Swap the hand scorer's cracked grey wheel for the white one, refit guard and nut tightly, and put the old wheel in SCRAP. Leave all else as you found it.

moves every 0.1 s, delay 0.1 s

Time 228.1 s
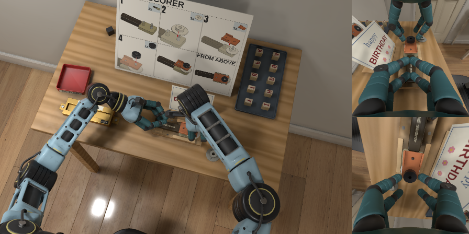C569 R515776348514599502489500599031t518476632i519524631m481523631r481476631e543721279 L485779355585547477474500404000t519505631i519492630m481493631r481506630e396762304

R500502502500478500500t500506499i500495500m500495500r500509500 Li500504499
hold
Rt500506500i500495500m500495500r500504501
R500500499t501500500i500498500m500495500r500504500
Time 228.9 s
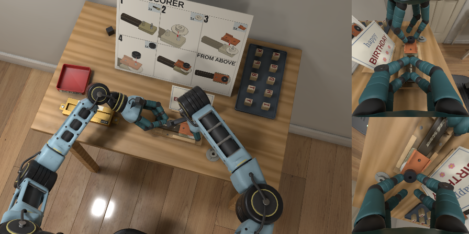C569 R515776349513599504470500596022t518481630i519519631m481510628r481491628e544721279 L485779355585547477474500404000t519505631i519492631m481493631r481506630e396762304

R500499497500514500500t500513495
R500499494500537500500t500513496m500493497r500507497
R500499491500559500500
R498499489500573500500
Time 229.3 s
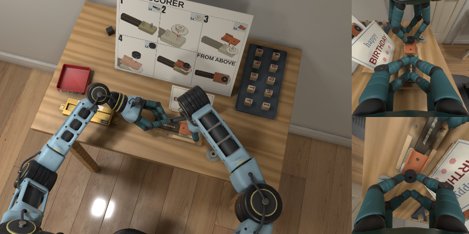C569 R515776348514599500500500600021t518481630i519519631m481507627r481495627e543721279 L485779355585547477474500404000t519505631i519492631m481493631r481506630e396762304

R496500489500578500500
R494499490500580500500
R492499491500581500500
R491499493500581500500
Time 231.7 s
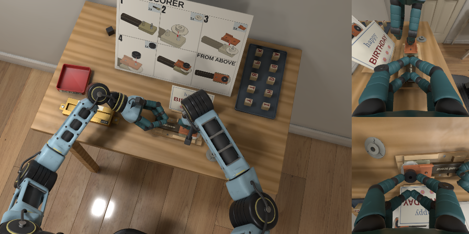C569 R513777351506599512413500550022t518481630i519519631m481507627r481495627e542734276 L485779355585547477474500404000t519505631i519492631m481493631r481506630e396762304

R502496498t500498500i500502500m500502500r500498500
Rt500496500i500504500m500504500r500496500
R501498499500502500500i500504500
Ri500502500
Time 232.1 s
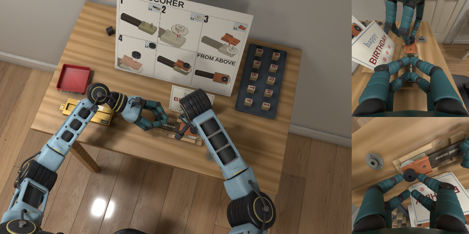C569 R514776351509599511424499565028t518478631i519522631m481510627r481492627e542734277 L485779355585547477474500404000t519505631i519492631m481493631r481506630e396762304

Rt501500500m500508502r500490502
R500499499m500510503r500489503
R500499499500496500500m500510503r500489503
R497499500500476500500r500492502
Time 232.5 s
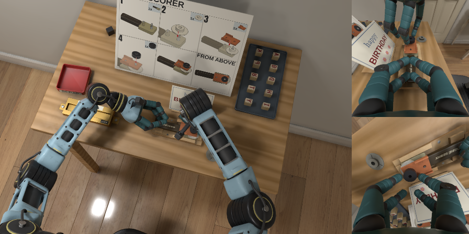C569 R514776351509599511424499565030t519477631i519523631m481519629r481482629e542733277 L485779355585547477474500404000t519505631i519492631m481493631r481506630e396762304

R494500502500452500500t500499500m500504501
R492500502500433500500m500503501r500497501
R490500501500423500500
R490500498500421500500
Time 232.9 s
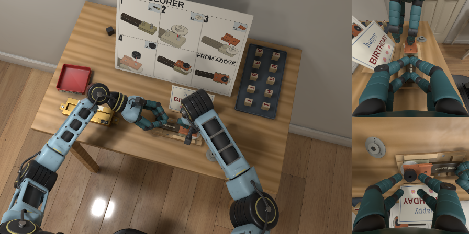C569 R511776352501599513401500511031t519476631i519523631m481523631r481477631e544732276 L485779355585547477474500404000t519505631i519492631m481493631r481506630e396762304

R490499496501420500500
R490499494501419500500 Li500503498
R492499493501419500500
R494500491500419500500e495496503
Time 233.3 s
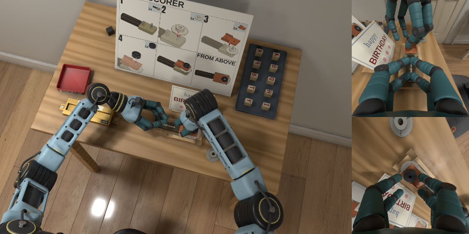C569 R508776350490599510428500430031t519476631i519523631m481523631r481477631e546730276 L485779355585547477474500404000t519505631i519492630m481493631r481506630e396762304

R496499490500420500500
R498500489500420500500
R499499488500419500500
R502500488500419500500
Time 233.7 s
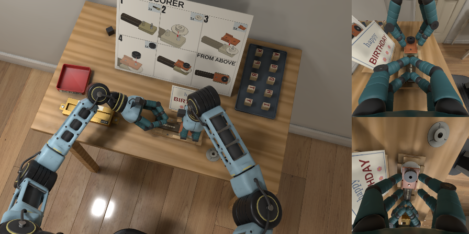C569 R507776347487599499508500400031t519476631i519523631m481523631r481477631e544728277 L485779355585547477474500404000t519505631i519492630m481493631r481506630e396762304

R504499489500419501500
R507499491500420500500
R508499492500419500500
R510499494500419500500
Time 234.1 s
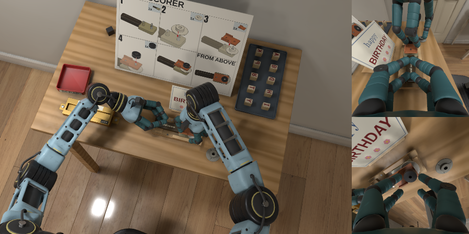C569 R508776344492599489582500443031t519476631i519523631m481523631r481477631e541725279 L485779355585547477474500404000t519505631i519492630m481493631r481506630e396762304

R511500496500419500500
R511499499500420500500
R511500501500420500500
R510499503500420500500
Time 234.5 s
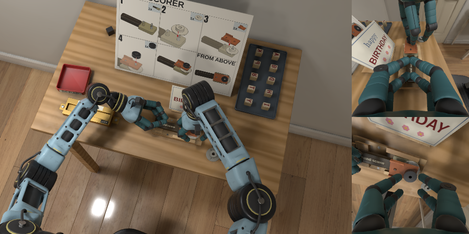C569 R512776343504599487596500526031t519476631i519523631m481523631r481477631e540722280 L485779355585547477474500404000t519505631i519492630m481493631r481506630e396762304

R509499505500419500500
R508499507500419500500e504498499
R506500508500419500500 Lm500504499
R503500509500419500500
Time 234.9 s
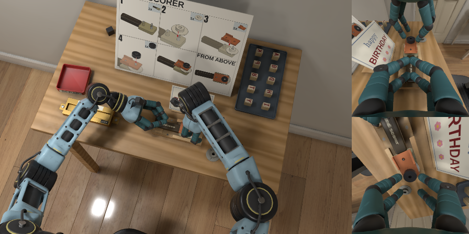C569 R514776345512599493551500586031t519476631i519523631m481523631r481477631e541721280 L485779355585547477474500404000t519505631i519492630m481493631r481506630e396762304

R501501509500424500500 Lm500504498
R500501507500444500500
R500503504500468500500t500505500i500495500m500496500r500504500
Rt500509500 Lr500498499
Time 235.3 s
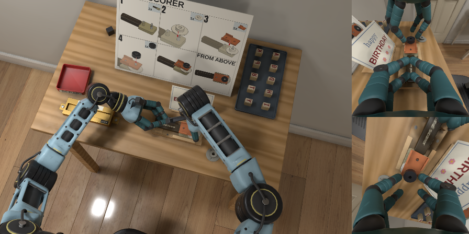C569 R515776349513599503474500597029t519477631i519523631m481523631r481477631e544720279 L485779355585547477474500404000t519505631i519492630m481493630r481506630e396762304

Rt500504500i500495500m500496500r500504500
Rt500498500i500501500m500496500r500504500
Rm500496501r500504501 Lr500498499
Rm500496501r500504501
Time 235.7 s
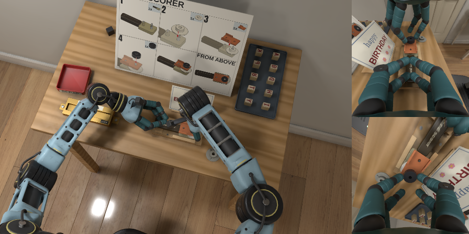C569 R515777349513599504471500596027t519478631i519521631m481518631r481482631e544720279 L485779355585547477474500404000t519505631i519492630m481493630r481506630e396762304

Rt500504499i500494499m500497499r500503499
Rt500510498i500486496m500490496r500510496
Rt500514495i500480492m500484492r500516492
Rt500514495i500480492m500485493r500515493
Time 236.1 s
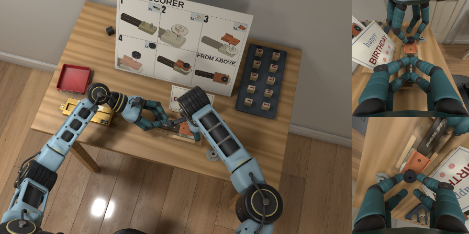C569 R515777349513599504471500596023t519480631i519519631m481509628r481491628e544720279 L485779355585547477474500404000t519505631i519492630m481493630r481506630e396762304

R500499498500504500500t500514495i500479492
R501499495500524500500
R501499492500548500500
R500499490500567500500 Lm500504499
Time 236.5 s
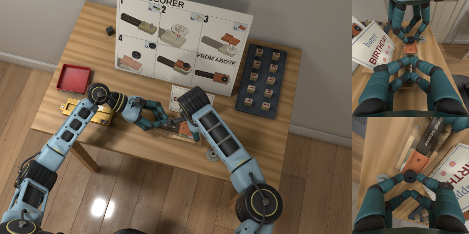C569 R515777348513599501490500600022t519480630i519519631m481506627r481494627e543721279 L485779355585547477474500404000t519505631i519492630m481493630r481506630e396762304

R498499489500576500500
R495499489500579500500 L499502498
R493499490500581500500
R492499492500581500500
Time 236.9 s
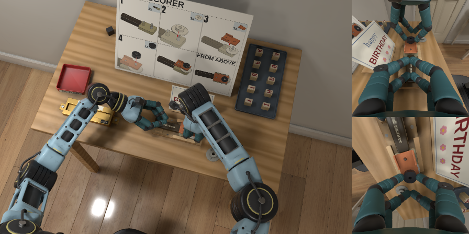C569 R514777345510599491568500574022t519480630i519519631m481506627r481494627e541722280 L485779355585547477474500404000t519505631i519492630m481493631r481506630e396762304

R490500494500581500500
R490500496499581500500e496511499 Li500504499
R489500498499581500500e499511498 Lr500497499
R490499501500581500500
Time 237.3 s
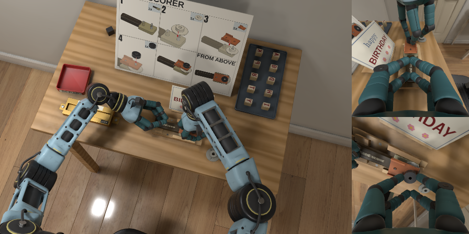C569 R511777343499599486600500494022t519481630i519519631m481506627r481494627e540724280 L485779355585547477474500404000t519505631i519492630m481493631r481506630e396762304

R490499503500580500500
R491499505500580500500
R492500507500580501500
R495499508500581501500
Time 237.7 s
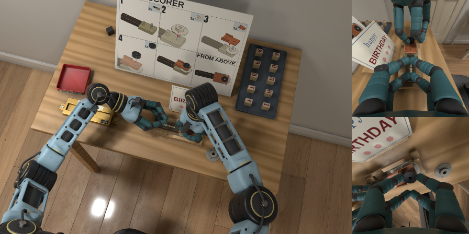C569 R507777345489599492560500420022t519481630i519519631m481506627r481494627e542727278 L485779355585547477474500404000t519505631i519492630m481493631r481506630e396762304

R497499509500581501500
R499499510500581500500
R501500510500581500500e503510496 Lm500505498
R504500509500581500500
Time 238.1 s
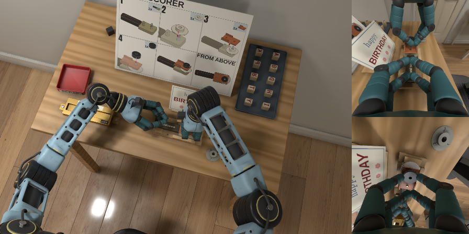C569 R507777349487599503476500403022t519481630i519519631m481506627r481494627e545729277 L484779355585547477474500404000t519505631i519492630m481493631r481506630e396762304

R506499508500581501500
R508499507500581501500
R509499505500580500500
R510500503500580500500
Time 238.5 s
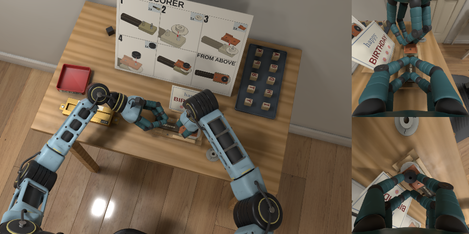C569 R509777351494599512410499457022t519481630i519519631m481506627r481494627e545732276 L484779355585547477474500404000t519505631i519492630m481493631r481506630e396762304

R511500501500580500500
R511500498500581500500 Lr500496499
R510499496500577500500t500510497i500484494m500495498r500505498
R507497496500557500500t500503499i500494498m500498499r500502499 Li500503499
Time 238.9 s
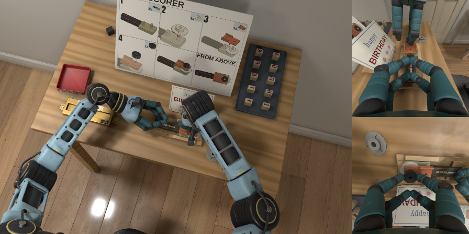C569 R513777351505599512409500541022t519481630i519519631m481506627r481494627e543733276 L484779355585547477474500404000t519505631i519492630m481493631r481506630e396762304

R504496497t500499500i500501500m500501500r500499500
R502495498t500497500i500503500m500503500r500497500
Rt500496500i500504500m500504500r500496500
hold
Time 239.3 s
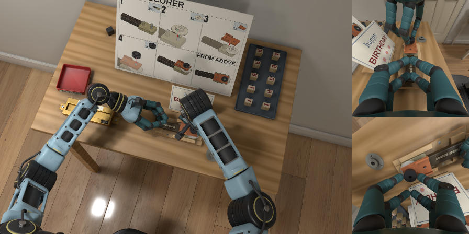C569 R514776351508599511424499565028t519478631i519522631m481509627r481491627e542733277 L484779355585547477474500404000t519505631i519492631m481493631r481506630e396762304

Rt500499500i500502500m500509502r500491502
R500500499m500511503r500489503
Rm500510503r500490503
R498500500500487500500m500507502r500493502
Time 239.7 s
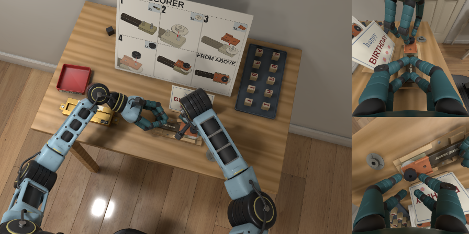C569 R514776351508599511424500565031t519476631i519524631m481518630r481482629e542733277 L484779355585547477474500404000t519505631i519492631m481493631r481506630e396762304

R496500502500464500500m500505502r500495502e502501499
R493500502500442500500m500503501r500497501
R491500502501427500500
R489499500501422500500
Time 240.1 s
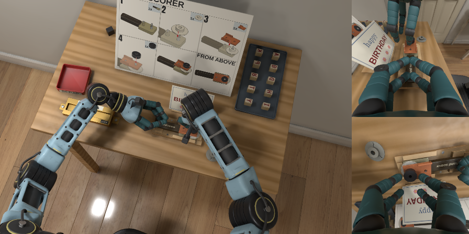C569 R512776352504599513405500531031t519477631i519524631m481523631r481477631e543733276 L484779355585547477474500404000t519505631i519492631m481493631r481506630e396762304

R490499498501420500500
R490499495501420500500
R491499493500419500500
R493499492500419500500
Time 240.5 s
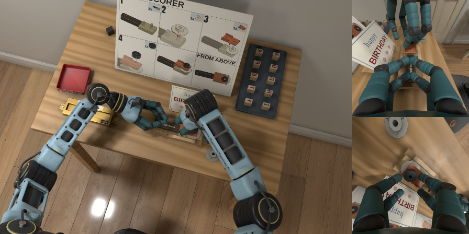C569 R508776351491599511421500439031t519477631i519524631m481523631r481477631e545731276 L484779355585547477474500404000t519505631i519492631m481493631r481506630e396762304

R494500490500419500500
R497499489501420500500
R498500488501420500500
R501499488500419500500
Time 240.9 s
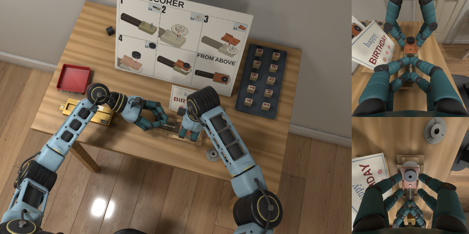C569 R507776348486599501497500400031t519477631i519524631m481523631r481477631e544728277 L484779355585547477474500404000t519505631i519492631m481493631r481506630e396762304

R503499489500419500500
R506499490500419500500
R508499491500420500500
R509499493500420500500 Lr500497498
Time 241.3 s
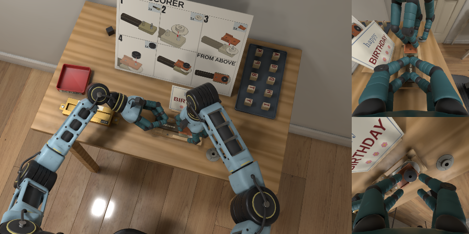C569 R508776344491599490575500434031t519477631i519524631m481523631r481477631e542725279 L484779355585547477474500404000t519505631i519492631m481493631r481506630e396762304

R510500495500419500500
R511500498500419500500 Lr500497499
R511500500500419500500e494496503
R511499502500419500500
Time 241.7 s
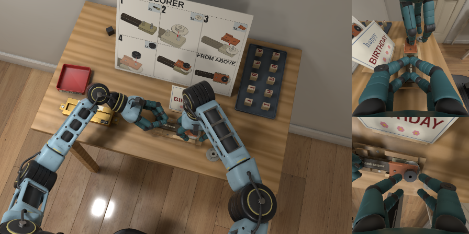C569 R511776343502599487599500516031t519477631i519524631m481523631r481477631e540723280 L484779355585547477474500404000t519505631i519492631m481493631r481506630e396762304

R510499504500420500500
R508499506500420500500
R506500508500420500500
R504500509500419499500
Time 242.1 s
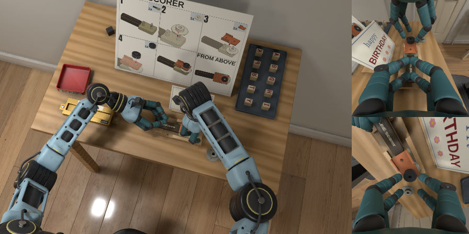C569 R514776345511599493551500586031t519477631i519524631m481523631r481477631e541721280 L484779355585547477474500404000t519505631i519492631m481493631r481506630e396762304

R502501509500419499500
R501502508500432499500
R501503504500456500500
R500502502t500504501i500494500m500495500r500505500
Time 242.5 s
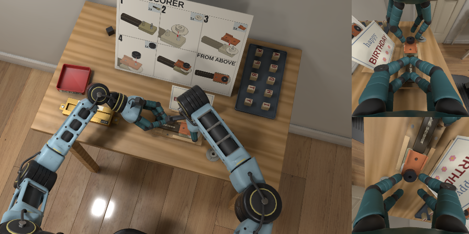C569 R515776349514599503477500597031t519477631i519524631m481523631r481477631e543720279 L484779355585547477474500404000t519505631i519492631m481493631r481506630e396762304

hold
Rt500505500m500495500r500505500
Rt500500499i500499500m500495500r500505500
Rt500504499i500495499m500497499r500503499
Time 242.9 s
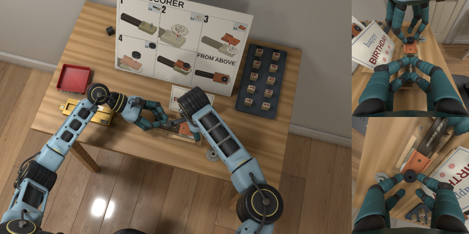C569 R515777349513599504471500596024t519479632i519520632m481518631r481482631e544720279 L484779355585547477474500404000t519505631i519492631m481493631r481506630e396762304

Rt500509498i500487496m500491497r500509497
Rt500514495i500480492m500485493r500515493
Rt500514495i500479491m500484493r500516493
R500500497500513500500t500515495i500478491m500488495 Lr500498499
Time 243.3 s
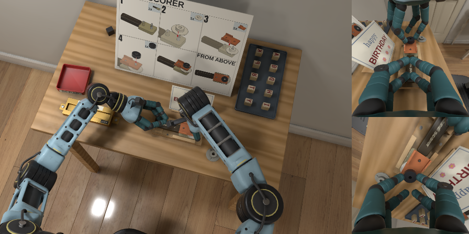C569 R515777349513599504471500596021t519481631i519519631m481506627r481494627e544720279 L484779355585547477474500404000t519505631i519492631m481493631r481506630e396762304

R501500494500536500500m500493497r500507497
R500500491500559500500
R499500489500573500500
R496500489500578500500 Lm500504498
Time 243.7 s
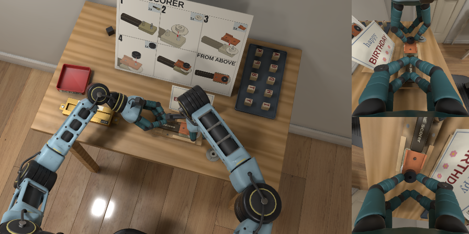C569 R515777347513599497520500598021t519481631i519519631m481506627r481494627e542721279 L484779355585547477474500404000t519505631i519492631m481493631r481506630e396762304

R494500490500580500500e490508502
R492500491500580500500e491509503
R491500493500581500500e494509501
R490500495500581500500e496509501
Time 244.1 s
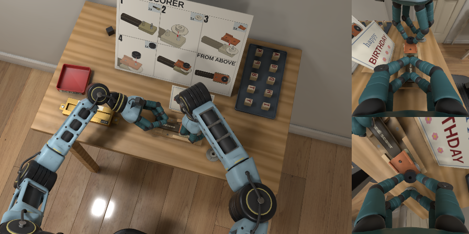C569 R513777344508599489582500557021t519481631i519519631m481506627r481494627e540722280 L484779355585547477474500404000t519505631i519492631m481493630r481506630e396762304

R489500498500581500500
R489500500500581500500
R490500502500581500500
R491500505500580500500
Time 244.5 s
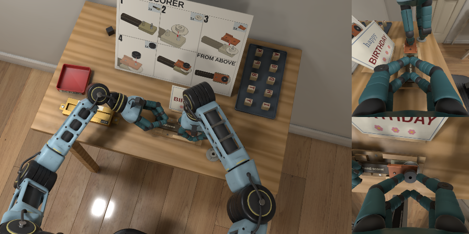C569 R509777344495599488593500462021t519481631i519519631m481506627r481494627e540726279 L484779355585547477474500404000t519505631i519492631m481493630r481506630e396762304

R492500506500580501500
R494500508500580501500
R496500509500581501500
R499500510500581501500
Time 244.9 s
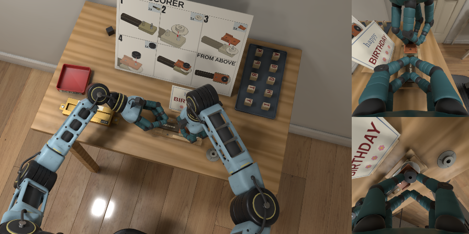C569 R507777346487599496530500405021t519482631i519519631m481506627r481494627e543728278 L484779355585547477474500404000t519505631i519492631m481493630r481506630e396762304

R501500510500581501500 Li500504499
R503500510500581501500e503511496
R505500509500581501500
R507500507500581500500 Li500504498
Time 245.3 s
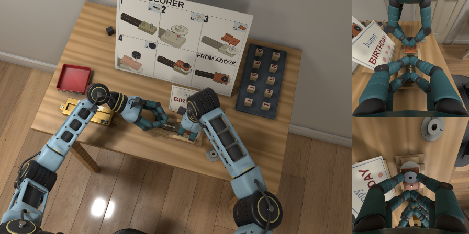C569 R507777350488599508446500416021t519481631i519519631m481506627r481494627e545731276 L484779355585547477474500404000t519505631i519492631m481493630r481506630e396762304

R509500506500581500500
R510500504500581500500
R511500502500580501500
R511500499500580500500
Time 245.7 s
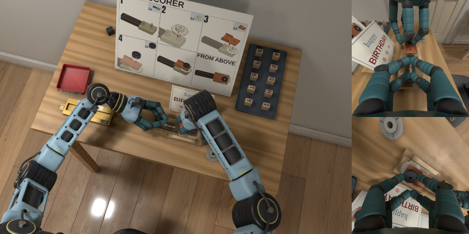C569 R510777352498599514401500488021t519481631i519519631m481506627r481494627e544733276 L484779355585547477474500404000t519505631i519492630m481493630r481506630e396762304

R511500496500580500500
R509498496500568500500t500507498i500488496m500497499r500504499 Li500503499
R506496496501545500500t500499500i500499500m500499500r500499500
R503495498t500498500i500502500m500502500r500498500
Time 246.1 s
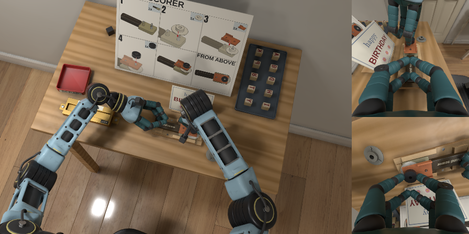C569 R513777351507599511417500556022t519481631i519519631m481506627r481494627e542734276 L484779355585547477474500404000t519505631i519492630m481493630r481506630e396762304

Rt500496500i500504500m500504500r500496500
R500497499t500495499i500505499m500510501r500491501
Rt500497500i500503500m500512503r500489503
Rt500499500i500501500m500511503r500489503
